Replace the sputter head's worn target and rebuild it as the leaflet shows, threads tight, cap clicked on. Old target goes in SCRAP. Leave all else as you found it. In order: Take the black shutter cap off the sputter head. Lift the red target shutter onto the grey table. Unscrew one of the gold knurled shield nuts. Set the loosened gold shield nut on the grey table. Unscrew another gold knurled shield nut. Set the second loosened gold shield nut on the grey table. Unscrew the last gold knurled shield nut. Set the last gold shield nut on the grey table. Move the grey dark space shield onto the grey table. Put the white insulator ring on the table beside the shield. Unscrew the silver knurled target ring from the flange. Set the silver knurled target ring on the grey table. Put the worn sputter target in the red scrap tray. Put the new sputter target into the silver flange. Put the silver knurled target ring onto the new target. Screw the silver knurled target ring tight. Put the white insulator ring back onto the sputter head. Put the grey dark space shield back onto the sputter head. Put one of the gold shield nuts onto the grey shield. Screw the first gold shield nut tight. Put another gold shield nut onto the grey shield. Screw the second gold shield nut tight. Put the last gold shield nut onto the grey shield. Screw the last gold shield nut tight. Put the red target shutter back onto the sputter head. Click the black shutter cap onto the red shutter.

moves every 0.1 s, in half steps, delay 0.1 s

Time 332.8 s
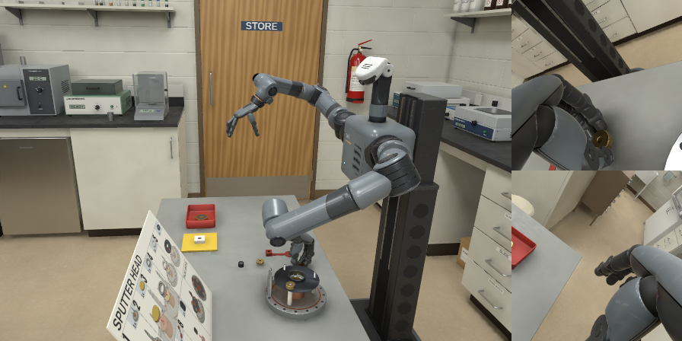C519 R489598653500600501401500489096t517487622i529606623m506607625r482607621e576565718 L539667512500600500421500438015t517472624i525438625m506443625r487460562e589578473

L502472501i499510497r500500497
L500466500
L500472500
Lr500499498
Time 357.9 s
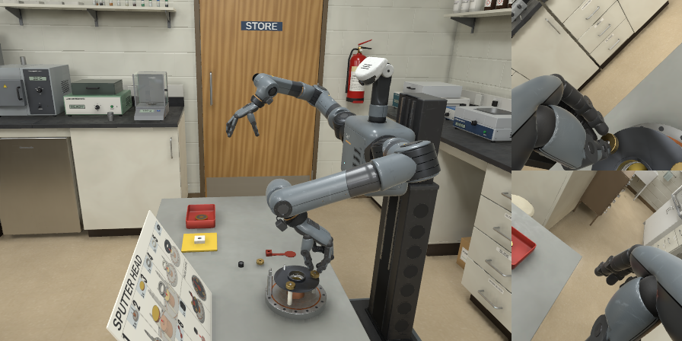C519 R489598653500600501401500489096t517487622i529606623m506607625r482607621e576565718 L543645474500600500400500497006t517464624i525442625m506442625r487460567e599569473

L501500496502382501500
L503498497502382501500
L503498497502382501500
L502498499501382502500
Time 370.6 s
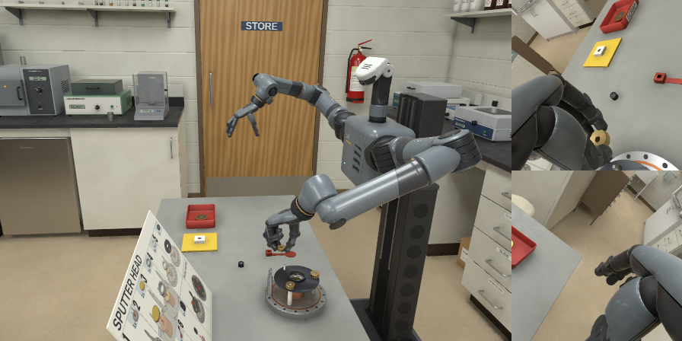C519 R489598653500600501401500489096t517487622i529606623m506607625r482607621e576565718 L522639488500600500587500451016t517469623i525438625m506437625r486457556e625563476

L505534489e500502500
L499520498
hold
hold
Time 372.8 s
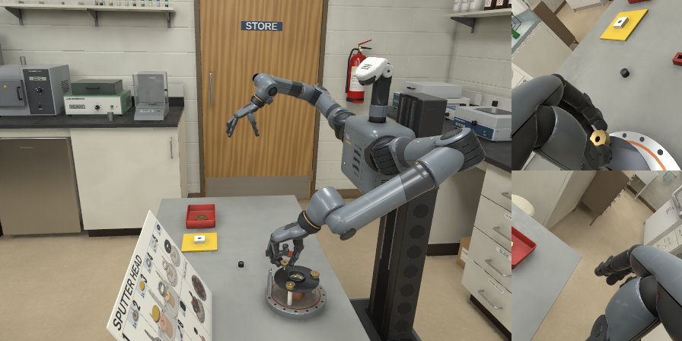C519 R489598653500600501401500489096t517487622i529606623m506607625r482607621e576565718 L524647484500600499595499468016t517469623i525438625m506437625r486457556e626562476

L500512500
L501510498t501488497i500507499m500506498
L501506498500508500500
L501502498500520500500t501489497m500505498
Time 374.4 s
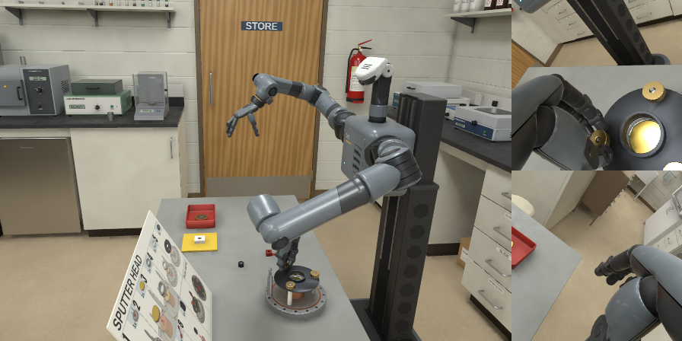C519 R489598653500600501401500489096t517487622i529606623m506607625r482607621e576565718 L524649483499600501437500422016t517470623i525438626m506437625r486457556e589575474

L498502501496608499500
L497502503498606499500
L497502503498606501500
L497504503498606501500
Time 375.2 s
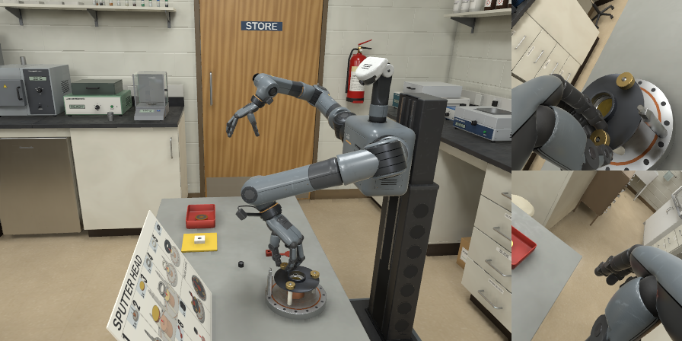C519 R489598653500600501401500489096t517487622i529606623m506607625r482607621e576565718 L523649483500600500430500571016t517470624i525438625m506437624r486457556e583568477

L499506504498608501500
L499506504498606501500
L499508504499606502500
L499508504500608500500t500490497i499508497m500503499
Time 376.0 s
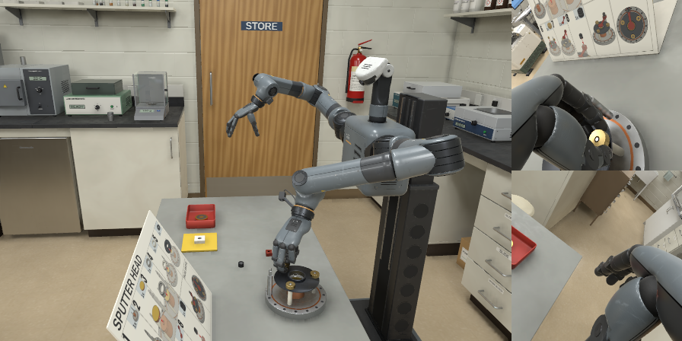C519 R489598653500600501401500489096t517487622i529606623m506607625r482607621e576565718 L523649484501600499564500577016t516470623i525438625m506437624r486457556e614565473

L504502501501564502500
L502502501501526502500
hold
hold
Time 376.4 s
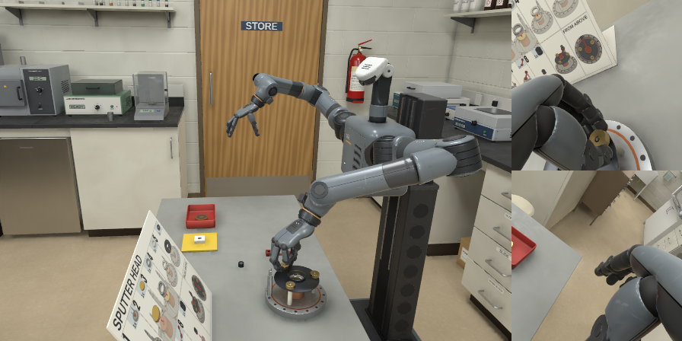C519 R489598653500600501401500489096t517487622i529606623m506607625r482607621e576565718 L523649484500600500588500547016t517470623i525438625m506437624r486457556e625566475

Lt501492498i500506498m500504499
Lt500497499i500503499m500502499
Lt500501500i500499500m500499500
Lt500501500i500499500
Lt500502500i500498500m500498500
Lt500502500i500498500m500498500
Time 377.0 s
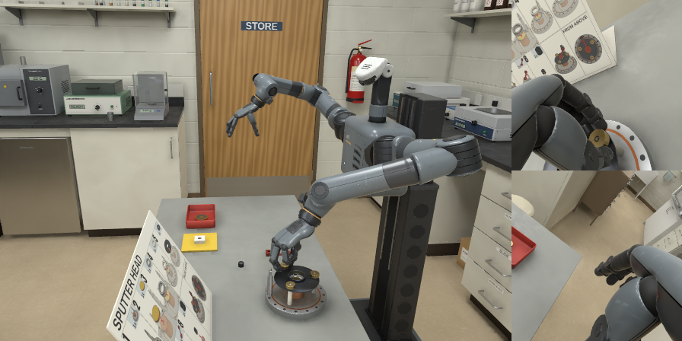C519 R489598653500600501401500489096t517487622i529606623m506607625r482607621e576565718 L523649484500600500588500547019t517471623i525436625m506435624r486457556e625566475

Lt500503500i500497500m500497500
hold
Lm500499500
L500498500m500501500
Lt500501500m500501500
L500494500t501500500i500498500r500501502
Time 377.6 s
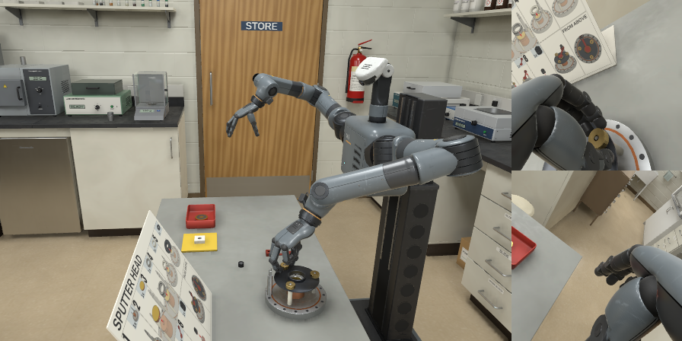C519 R489598653500600501401500489096t517487622i529606623m506607625r482607621e576565718 L523649484500600500588500547025t516474623i525433625m506432624r486457556e626566475

L500490500t500500501m500499500r500502506
L500486500r500503506
L500482500r500502507
L501482498r500501505
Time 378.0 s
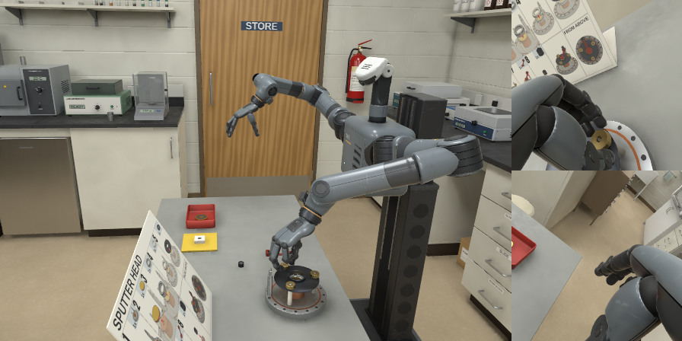C519 R489598653500600501401500489096t517487622i529606623m506607625r482607621e576565718 L523648484500600500588500547026t517475624i525431625m506432624r487459561e626566475

L501488498i500501500
L501494498r500500502
hold
hold
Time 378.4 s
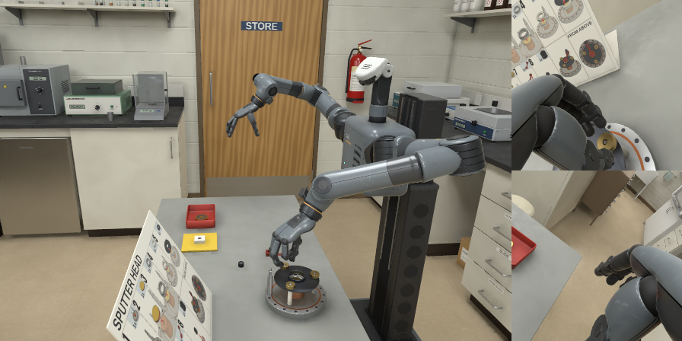C519 R489598653500600501401500489096t517487622i529606623m506607625r482607621e576565718 L523645484500600500588500547026t517475624i525432625m506432624r487460566e628566476

L500500500500478500500t500496499i500503499m500501500
L499502502500450500500t500493499i499506499m500506500
L499502504501420498500m500510501
L497502503501398498500t500496500i500504500m500504500
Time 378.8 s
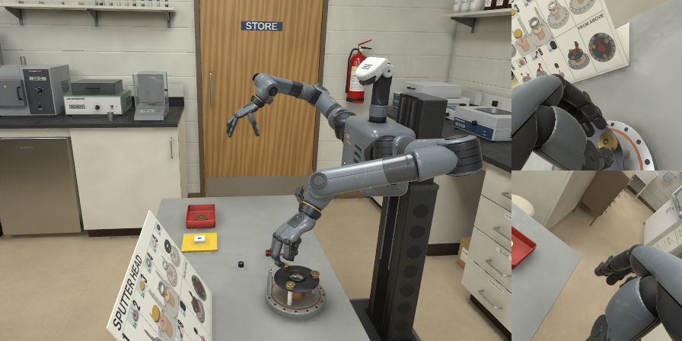C519 R489598653500600501401500489096t517487622i529606623m506607625r482607621e576565718 L523645484500600500579500562021t517471624i525435624m506434624r487460567e625565475

L496502501501388498500t500497500i500503500m500505500
L498500501501382498500t500497500i500503500e379496503
L500500500501380498500t500501500i500499500m500501500
L498496499499380496500t501494499i500502500m500503499r500500499
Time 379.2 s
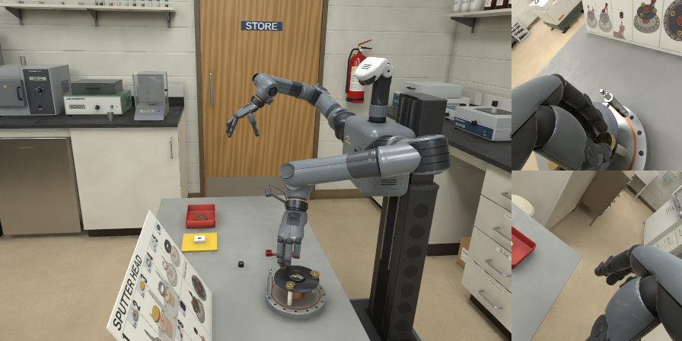C519 R489598653500600501401500489096t517487622i529606623m506607625r482607621e576565718 L523645484499600501510499599010t517467623i525440624m506441625r487460567e603565474

L500500500501382496500t500499500i500500501m500501500r500500501
L499498502501382496500t501496499i500501500m500502499r500499500
L500500500501382496500t501487496i499506498m500507497r500500498
L500500500502382499500t500499500i500502499m500501500r500500499
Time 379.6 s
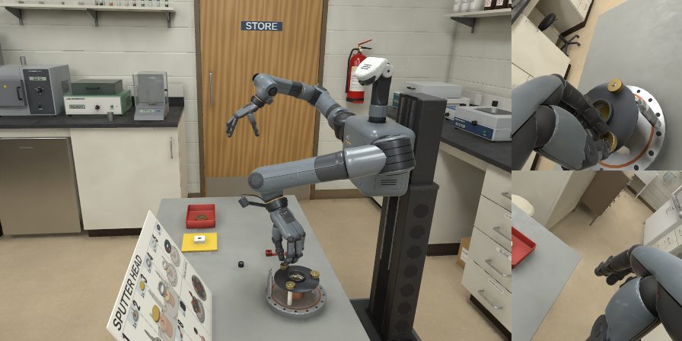C519 R489598653500600501401500489096t517487622i529606623m506607625r482607621e576565718 L523644483499600500429500570006t517464623i525440625m506443624r487460567e585567477

L500500500502380499500t500494498i500505499m500503499r500500499e481520503
L501498498502382499500t501490496i499507498m500504498r500500497
L501498496502382499500t499505502i500499501m500497501r500500501
L503498497502382501500
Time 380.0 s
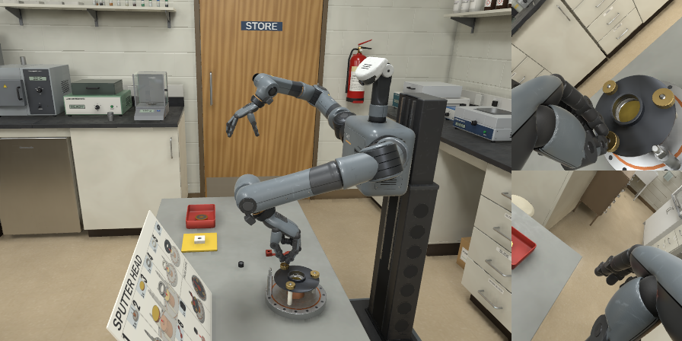C519 R489598653500600501401500489096t517487622i529606623m506607625r482607621e576565718 L523644484500600500401500489000t517457621i524445623m506447622r487460565e580572478

L503498497502382501500r500500503
L503498497502382501500m500498501
L501498496502382501500
L501498498502380501500
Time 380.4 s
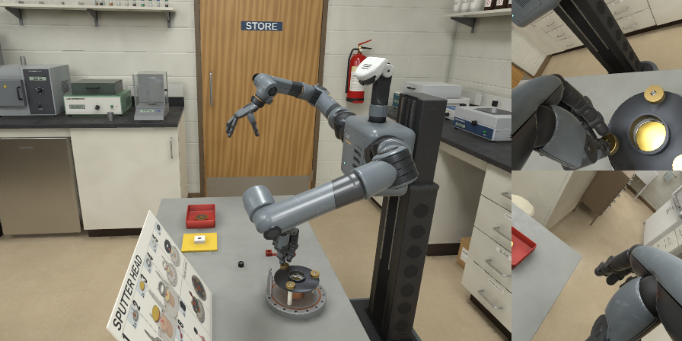C519 R489598653500600501401500489096t517487622i529606623m506607625r482607621e576565718 L523644483500600499445499416004t516463624i524443624m506443624r487460567e589573474

L502500499502380501500
L502500499501382502500
L502500499501382502500
L502500501501382502500
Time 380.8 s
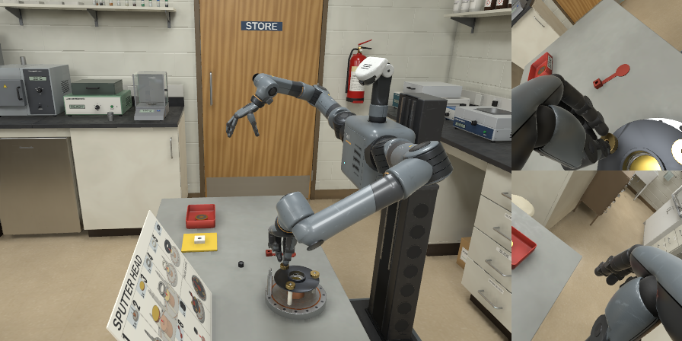C519 R489598653500600501401500489096t517487622i529606623m506607625r482607621e576565718 L523645483501600499530499405005t516464624i524443624m506443624r487460567e609569472

L501500502501394502500e584478518
L501500502501408504500
L499500504501422504500
L501506502499454502500
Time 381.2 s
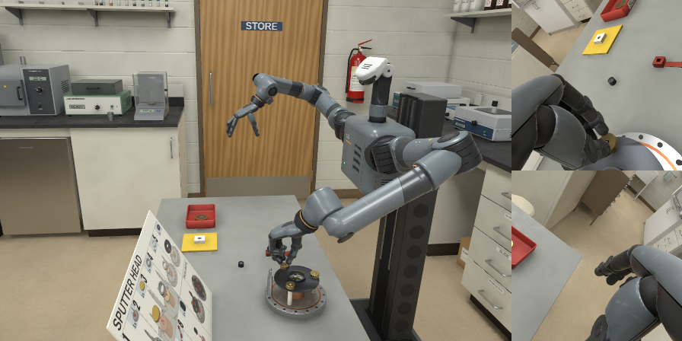C519 R489598653500600501401500489096t517487622i529606623m506607625r482607621e576565718 L523645484500600500589500455005t516464624i524443624m506443624r487460567e625564476

L499510502
L498514499500506500500
L501512498500518500500
L502512499500540500500
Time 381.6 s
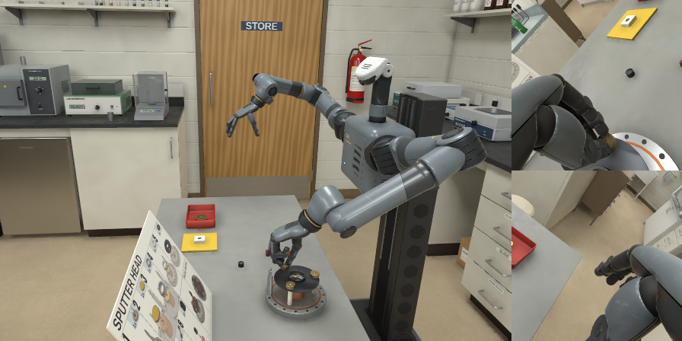C519 R489598653500600501401500489096t517487622i529606623m506607625r482607621e576565718 L523646484499600500596500472004t516464624i524444624m506443624r487460567e627562476

L502512499499564498500i500498501
L502512499499586498500
L501512498499602498500
L501510498499608498500
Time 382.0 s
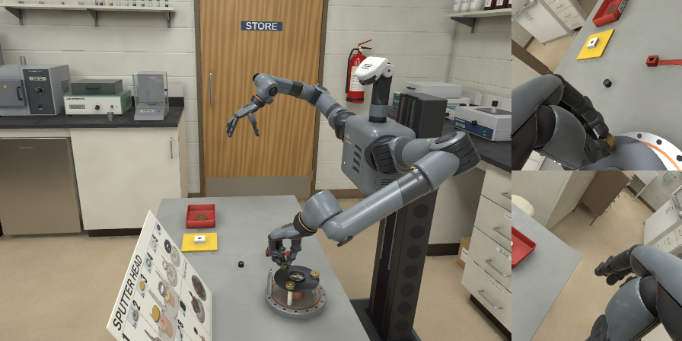C519 R489598654500600500401500489096t517487622i529606623m506607625r482607621e576565718 L523646484499600500576500434004t516464624i524443624m506443624r487460567e621565474

L501510498498610499500i500498501
L502510499498610499500i500497501
L502510499498608499500
L501510498496608499500
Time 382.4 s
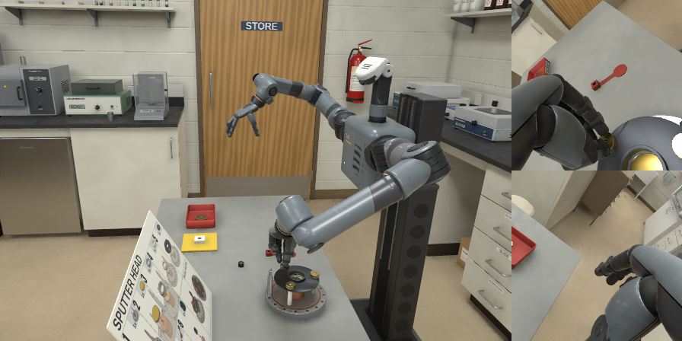C519 R489598654500600501401500489096t517487622i529606623m506607625r482607621e576565718 L523646484499600500495500400004t516464624i524443625m506443624r487460567e598572472

L501510498496610499500
L500512500496610499500e426506520
L500512500498608499500i500497501
L498512499498608499500i500496501
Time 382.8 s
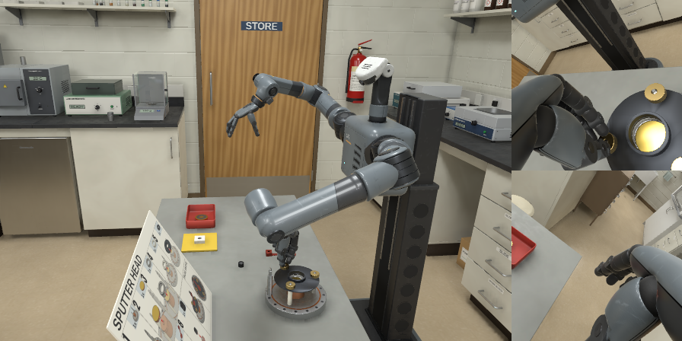C519 R489598654500600501401500489096t517487622i529606623m506607625r482607621e576565718 L523646484499600500432500427004t516464624i524444624m506443624r487460567e586574475

L498514499498610499500
L498514499498610501500i500496501
L498514499498608501500i500496501
L499514498498608499500e508476502
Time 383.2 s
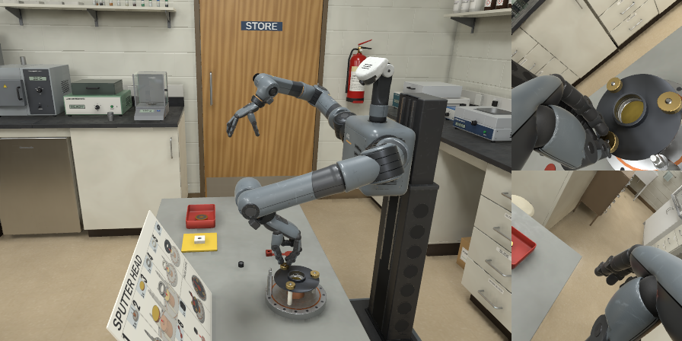C519 R489598654500600500401500489096t517487622i529606623m506607625r482607621e576565718 L523646484499600500400499499005t516464624i524442624m506443624r487460567e580572477

L497516497498610499500
L497516497499610502500
L499516498499610502500
L497518497500610500500
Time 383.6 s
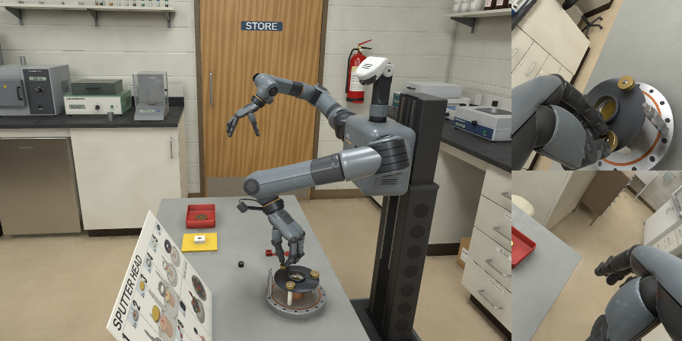C519 R490598654500600500401500489096t517487622i529606623m506607625r482607621e576565718 L523645484499600500437500578006t516464624i525441624m506442625r487460567e587567476

L497518497500608500500
L496518499500610500500
L496518501500610500500i500498502
L496516501501610498500
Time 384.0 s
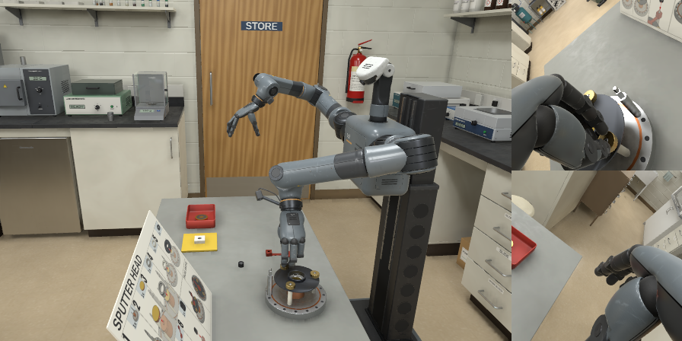C519 R490597654500600500401500489096t517487622i529606623m506607625r482607621e576565718 L524646483499600499513501599005t516464624i525442624m506442624r487460567e606565473

L497516503501608498500
R494502498 L497516503500602500500m500501500
L499516502501596498500e574504511
L501506502501566498500i500495501
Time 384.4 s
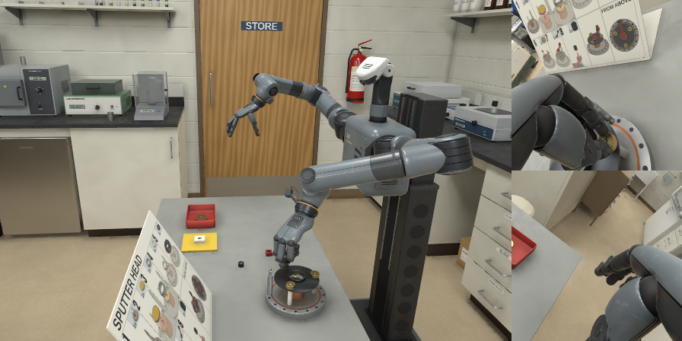C519 R489597654500600500401500489096t517487622i529606623m506607625r482607621e576565718 L523646483499600499578501562005t516464624i524444625m506441625r487460567e625565475

L502494501m500502500
L501492502m500503499
Li500500499m500502499
Li500502499m500500499
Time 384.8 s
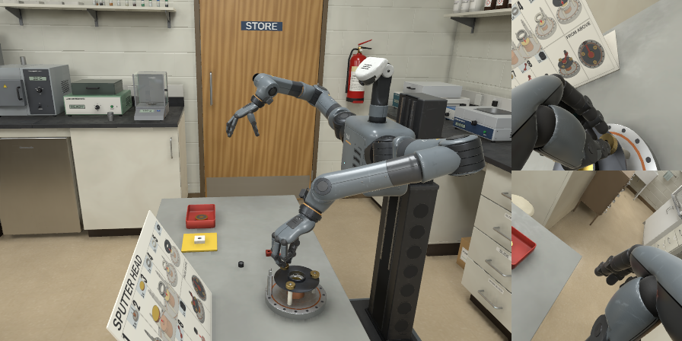C519 R489598653500600501401500489096t517487622i529606623m506607625r482607621e576565718 L523645484500600500589500545006t516464624i525439626m506443625r487460567e627565476

R501500496 L503500497i500502499m500499500
R499500496 Li500502500
Li500501500
L499500502500482500500
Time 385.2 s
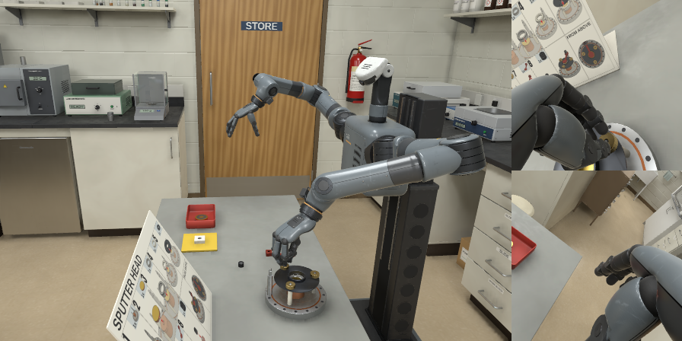C519 R489598653500600501401500489096t517487622i529606623m506607625r482607621e576565718 L524645483500600500589500545005t516464624i525442625m506443624r487460567e628565476

L499500502500458500500
R501500502 L497502503500430500500
L495502503501404498500
L495500503501392498500
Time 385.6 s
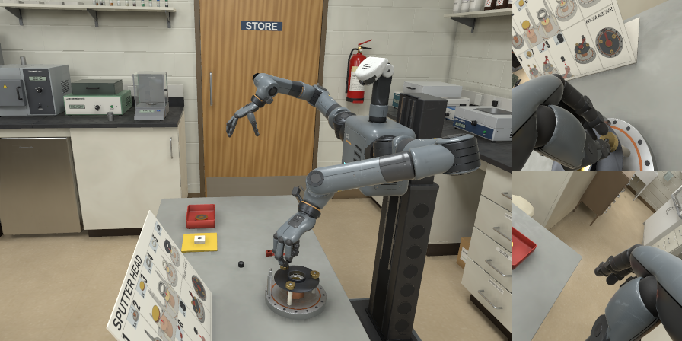C519 R489597653500600501401500489096t517487622i529606623m506607625r482607621e576565718 L524645483500600500572500570005t516464624i524442625m506442624r487460567e622565475

L498500501501390498500
L499500502501390498500
R500500500 L499500502501390498500e397506512
L499500502501390496500
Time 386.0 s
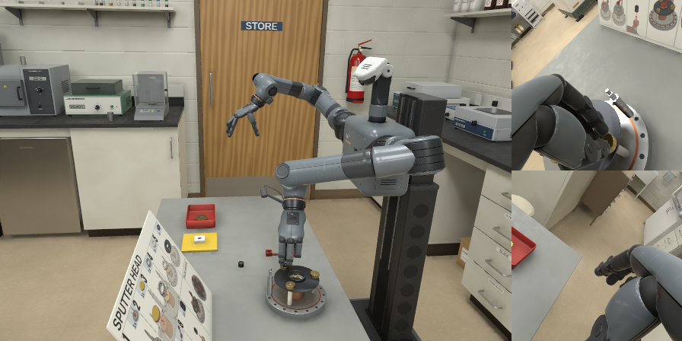C519 R489597653500600501401500489096t517487622i529606623m506607625r482607621e576565718 L523645483499600501499499600005t516464624i524442625m506442624r487460567e600566473

L498498499501390496500
L500500500501390496500
L499500502501390498500
L499500502502392499500e466516510
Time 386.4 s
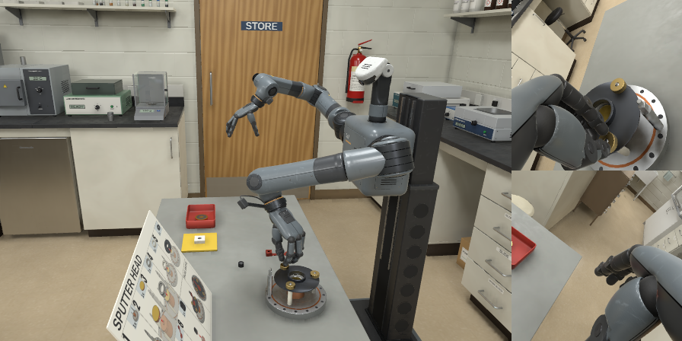C519 R489598653500600501401500489096t517487622i529606623m506607625r482607621e576565718 L523645483500600500426500567005t516464624i524442625m506442624r487460567e584569476

L500498500502392499500
L499496498502390501500
L501500496502390501500
L502500494502392501500
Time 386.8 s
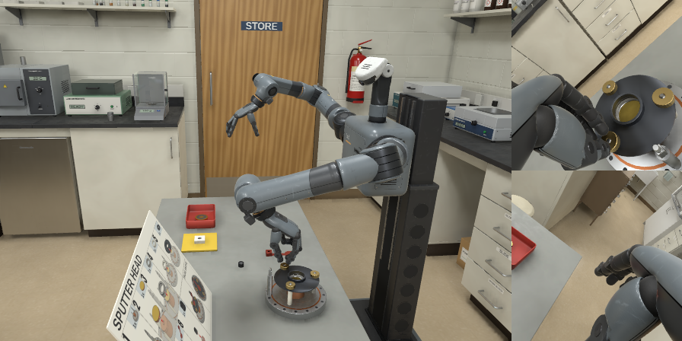C519 R489598653500600501401500489096t517487622i529606623m506607625r482607621e576565718 L523644484500600500400500491005t516464624i524442625m506442624r487460567e580573477

L503498497502392499500
L502498499502392501500
L501498498502390501500
L503498497502390501500
